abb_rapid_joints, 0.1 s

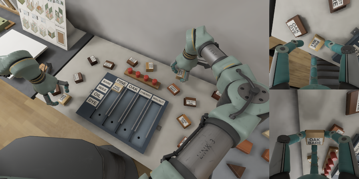R joints 93 52 -106 68 -113 89 41, 583 -451 65, 7 -4 -100, -63 77 -8, 46, tips 0 -33 146, 31 22 147, -19 12 144. L joints 80 39 -87 118 -135 110 -11, 426 152 59, 0 0 -100, 58 -82 0, 67, tips 0 42 147, 36 -21 147, -36 -21 147. Torso joints 389. Base. Camera 163 -249 655, 46 5 -88, 6 -100 -2
T_ROB_R: MoveAbsJ [92.9,51.6,-105.9,68.2,-112.9,88.6,41.3], vmax, fine, tool0;
T_ROB_R: g_MoveTo 46.1;
T_ROB_R: Set_thumb [0.0,-32.9,146.4];
T_ROB_R: Set_index [31.1,21.7,147.1];
T_ROB_R: Set_middle [-19.0,11.9,143.9];
T_ROB_L: MoveAbsJ [79.7,38.6,-87.3,118.0,-134.5,109.9,-10.9], vmax, fine, tool0;
T_ROB_L: g_MoveTo 66.9;
T_ROB_L: Set_thumb [0.0,41.8,146.7];
T_ROB_L: Set_index [35.7,-20.7,146.7];
T_ROB_L: Set_middle [-35.7,-20.7,146.7];
Set_torso [389.2];
Set_base [0.0,0.0,0.0];

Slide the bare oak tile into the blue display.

T_ROB_R: MoveAbsJ [97.4,54.5,-107.7,82.0,-115.4,91.9,40.2], vmax, fine, tool0;
T_ROB_R: g_MoveTo 31.2;
T_ROB_R: Set_thumb [0.0,-21.2,142.9];
T_ROB_R: Set_index [16.1,7.8,141.8];
T_ROB_R: Set_middle [-13.5,8.3,141.4];
T_ROB_L: MoveAbsJ [79.7,38.6,-87.4,117.9,-134.5,109.8,-11.0], vmax, fine, tool0;
T_ROB_L: g_MoveTo 67.5;
T_ROB_L: Set_thumb [0.0,42.0,146.7];
T_ROB_L: Set_index [36.0,-20.9,146.8];
T_ROB_L: Set_middle [-36.0,-20.9,146.8];
Set_base [-0.1,-0.1,0.0];
